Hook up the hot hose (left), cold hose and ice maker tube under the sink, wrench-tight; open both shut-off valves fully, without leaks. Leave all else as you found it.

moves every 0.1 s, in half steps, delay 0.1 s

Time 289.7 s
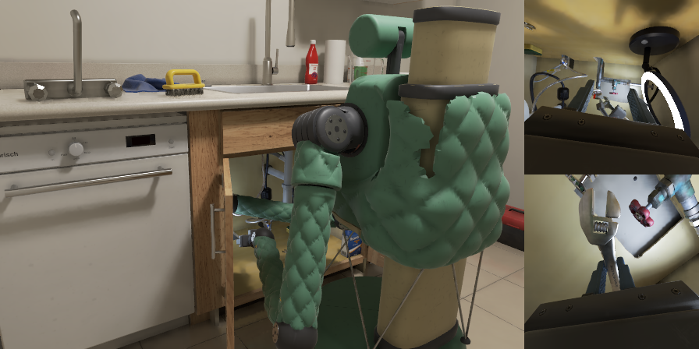C516 R439656704451506587459586471021e589655633 L482687632466545582406491466060e523670464

R506540506519502476500
R505530503510500483500
R505520503507500488500
R502506501504500493500
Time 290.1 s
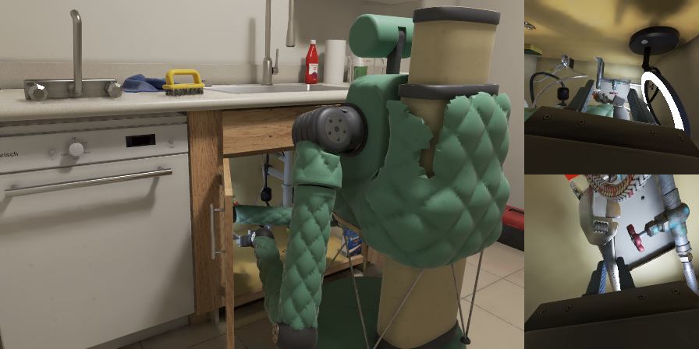C516 R440665705454500589473595486021e588653634 L482687632466545582406491466060e523670464

hold
hold
R506500501
R511504504
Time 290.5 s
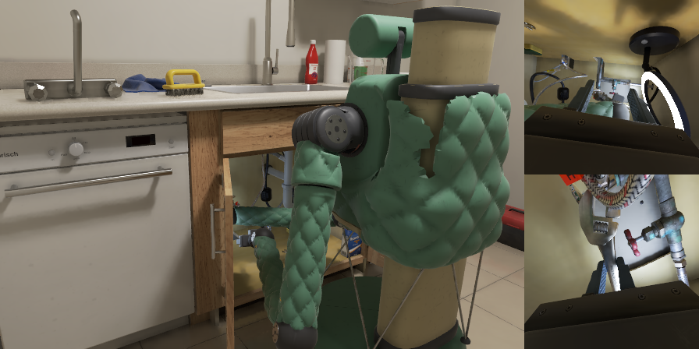C516 R440666705454500589476596487021e588653634 L482687632466545582406491466060e523670464

R513502506
R512498507
R509504505
R508508507
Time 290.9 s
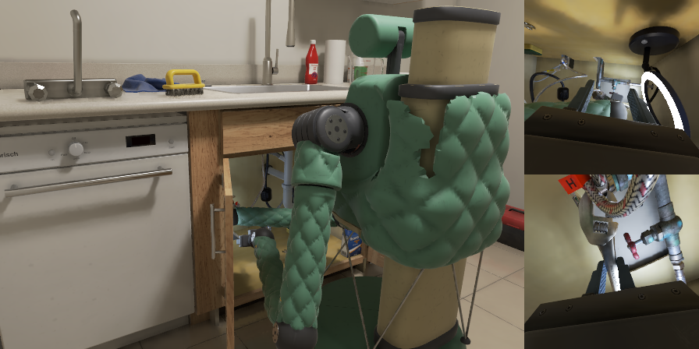C516 R441667706453500588477596487021e590654635 L482687632466545582406491466060e523670464

R512502507498502503500
R515496509496502507500
R514506508500504500500
R511518509503506490500
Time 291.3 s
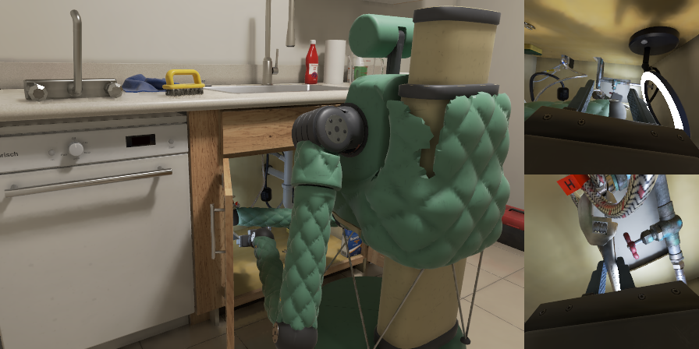C516 R441667706452499588475596487021e590654635 L482687632466545582406491466060e523670464

R513516510501506494500
R516504512495504504500
R517500510
hold
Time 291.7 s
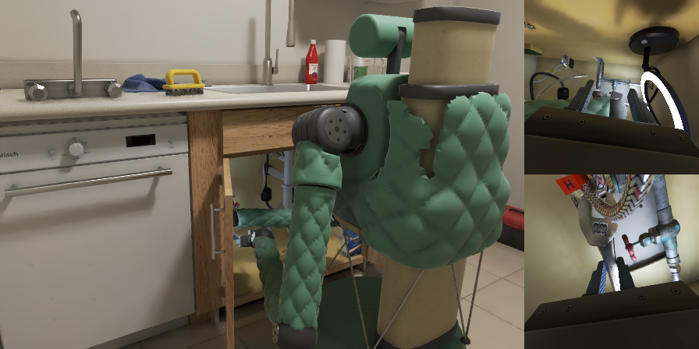C516 R441668706452499588478597489020e590654635 L482687632466545582406491466060e523670464

hold
R508498507
R501494503
R494490499499508502500
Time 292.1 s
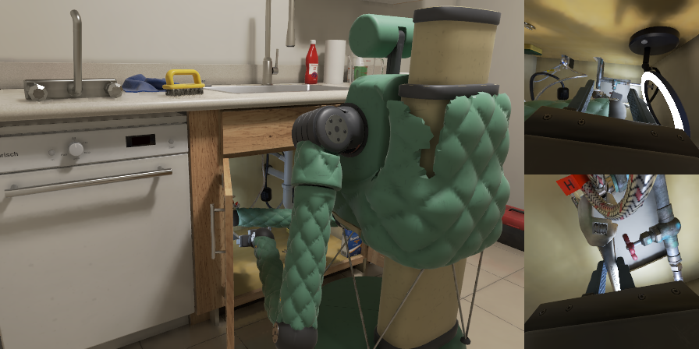C516 R441668706452499588477597488021e590654635 L482687632466545582406491466060e523670464

R490490497499510502500
R491490495
R499492497500504500500
R501494498
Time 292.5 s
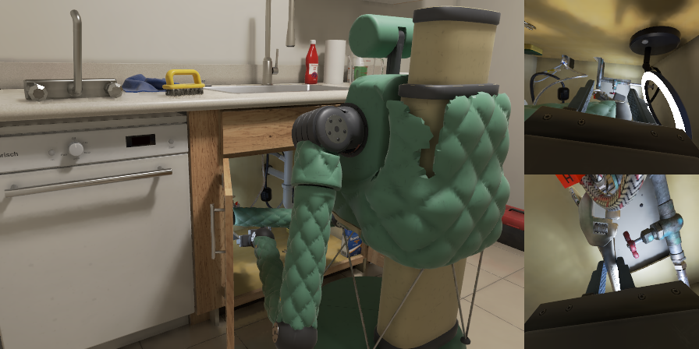C516 R440667706457500590476596488021e586653633 L482687633466545582406491466060e523670464

hold
hold
hold
R505498503
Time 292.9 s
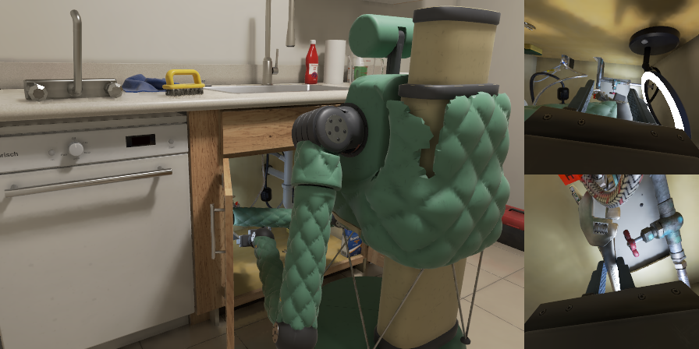C516 R439667706458500591476596488021e585653633 L482687632466545582406491466060e523670464

R512502507501500503500
R514502508
R510498503
R506502501
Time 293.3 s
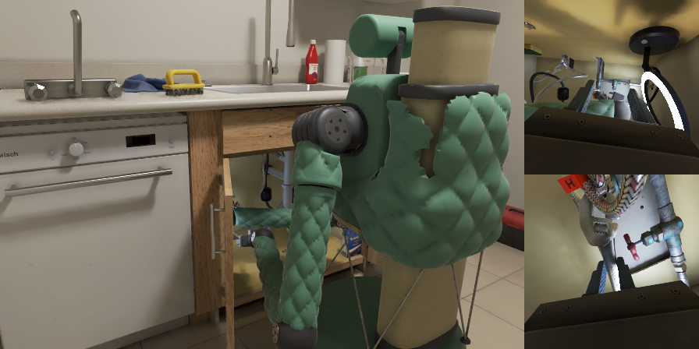C516 R441667706458499591475596489021e587653633 L482687632466545582406491466060e523670464

R503506502
R507502504495500504500
R512496507493500508500e508502507
R510504506499500502500
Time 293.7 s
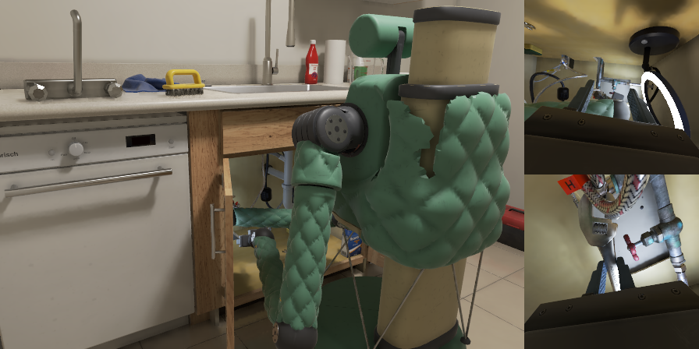C516 R441667706457500590475596488021e587653633 L482687632466545582406491466060e523670464

R507516504504502493500
R509514505
R512504507495502504500
hold
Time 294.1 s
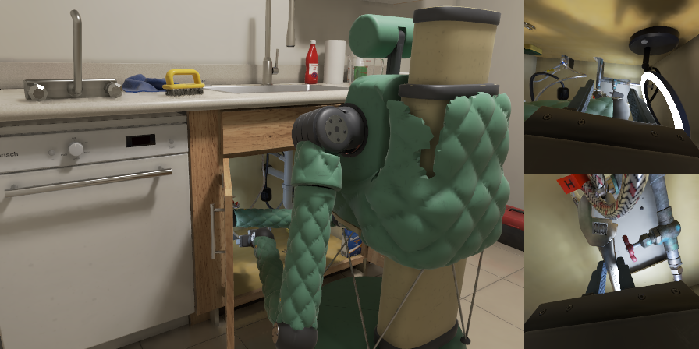C516 R441668706456499590478597491021e588653635 L482687632466545582406491466060e523670464

hold
R514506508496504502500
hold
R511504509
R504500505
R497496501
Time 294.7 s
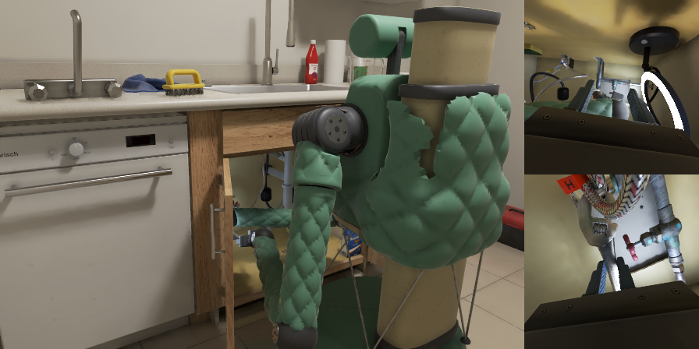C516 R441668706456499590476597489021e588653635 L482687632466545582406491466060e523670464

R497498498
R499502497
hold
R503502502
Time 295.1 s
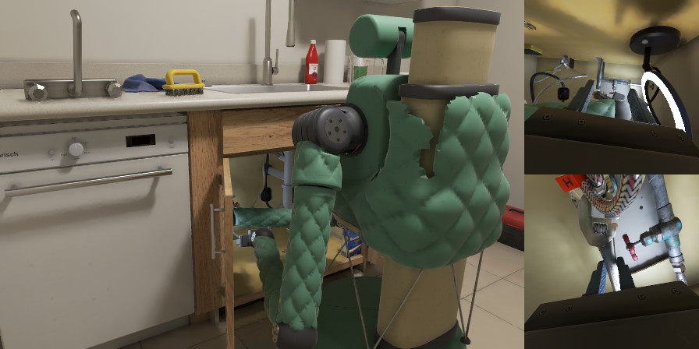C516 R440668706457500591476597489021e587653634 L482687633466545582406491466060e523670464

R505500503
hold
R508498502
hold
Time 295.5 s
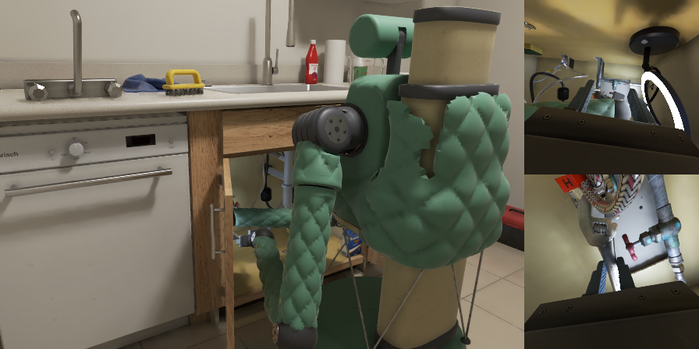C516 R440668706457500590476597489021e587653634 L482687632466545582406491466060e523670464

R509498505
R509498505
R510498506497502505500
R510498506
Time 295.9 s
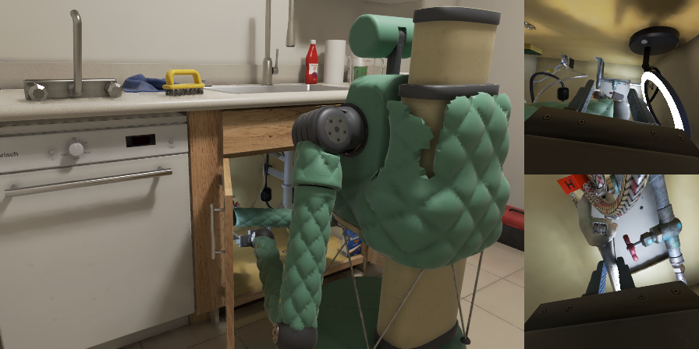C516 R441667706457500590476596489021e587653634 L482687632466545582406491466060e523670464

R509504505499502502500
R509508505502502497500
R510508506499502497500
R512504507496502502500
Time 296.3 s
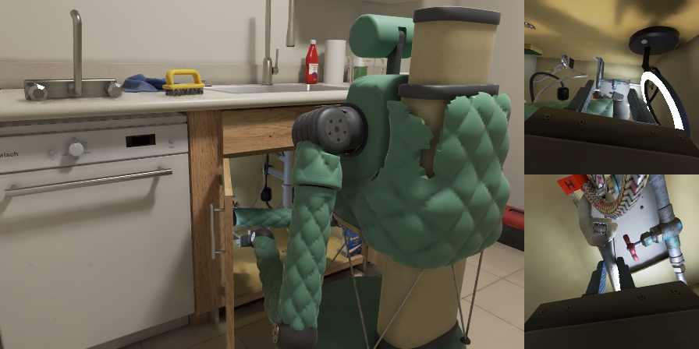C516 R441668706457499590477597490021e588653634 L482687632466545582406491466060e523670464

hold
hold
hold
hold
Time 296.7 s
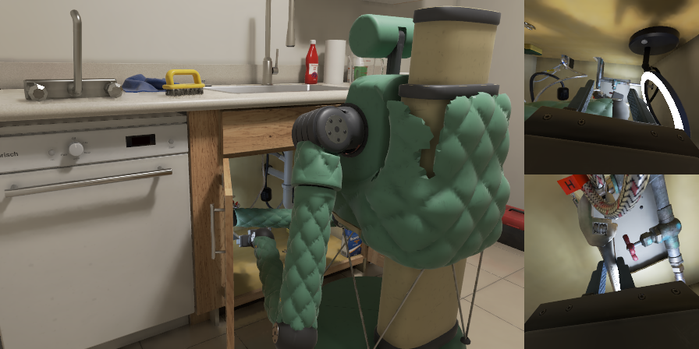C516 R441668706456499590477597489021e588653634 L482687632466545582406491466060e523670464

hold
R504498505
R499494502
R499492497
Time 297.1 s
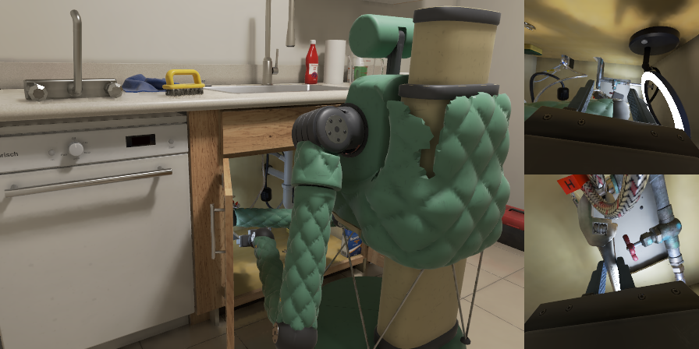C516 R441667706457500590476597489021e588653634 L482687632466545582406491466060e523670464

R501494494
R501498494
R501500498
R502500501
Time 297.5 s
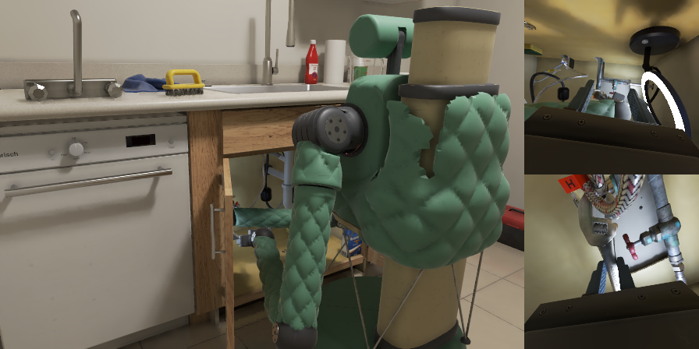C516 R441667706457500590476596489021e587654633 L482687633466545582406491466060e523670464

R505500503
hold
R507498504
R507498504
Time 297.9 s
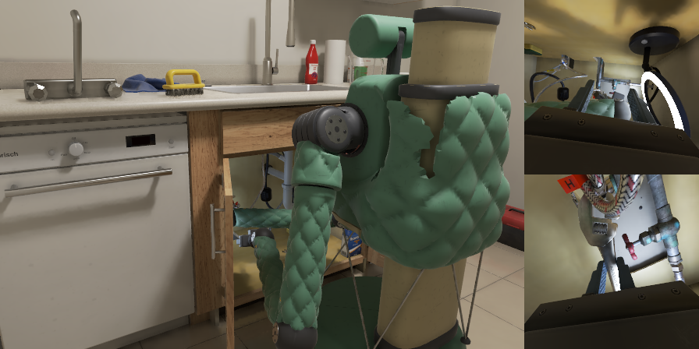C516 R441668705457500590476597489021e587653633 L482687632466545582406491466060e523670464

R509498505
R509498505
R509498505498502503500
R509498505498502503500
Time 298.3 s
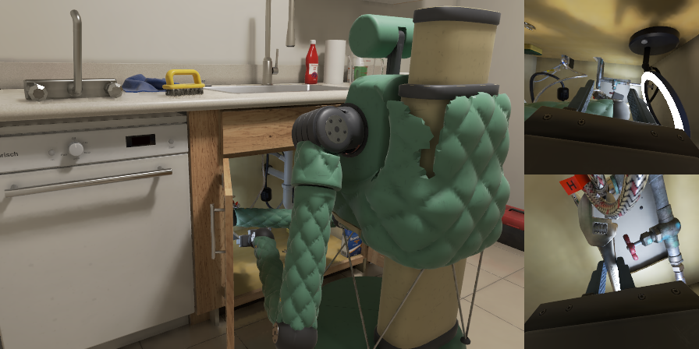C516 R441667706457500590476596489021e588654634 L482687632466545582406491466060e523670464

R509500505498502503500
R509504505500502500500
R509510505499502497500
R510508506498504499500
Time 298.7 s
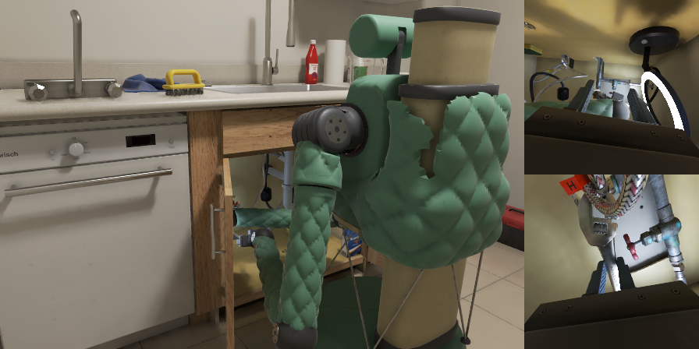C516 R441667706456499590476597490021e588654634 L482687632466545582406491466060e523670464

hold
R511504509
hold
hold
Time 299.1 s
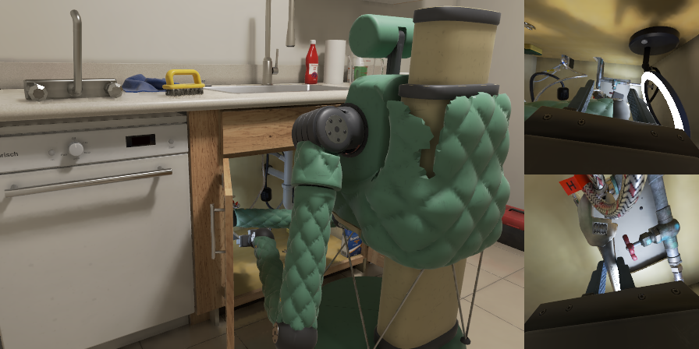C516 R441668706457499590477597490021e588654634 L482687632466545582406491466060e523670464

hold
R508498507
R503494507
R503494507500504504500
R503496507502504504500
R499494502504502505500
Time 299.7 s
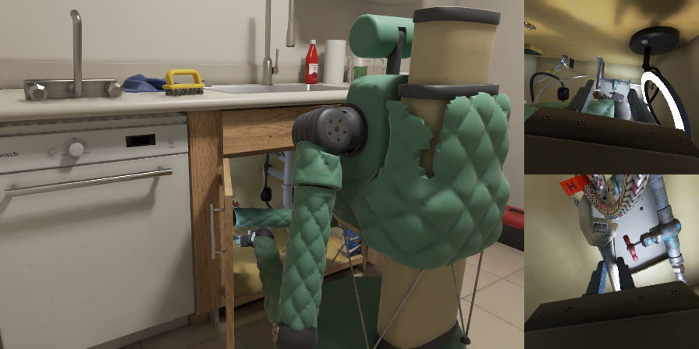C516 R442668707458500591476596489021e587654633 L482687633466545582406491466060e523670464

R500494500502502504500
R503496499503502502500
R502496501503504502500
R500494500502504504500
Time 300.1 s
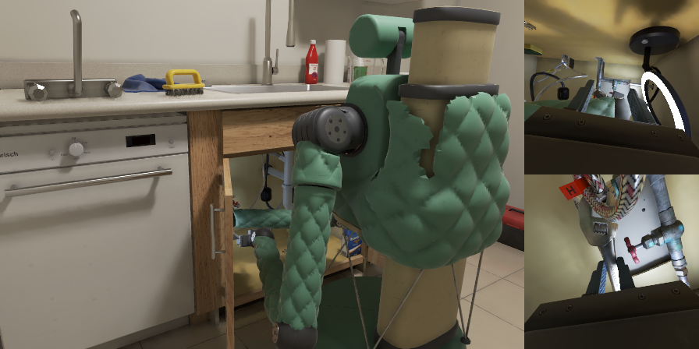C516 R442668707460497592474596492021e586653633 L482687632466545582406491466060e523670464

R500496500502502504500
R501496498502500501500
R501496498500498500500
R503498499498498499500
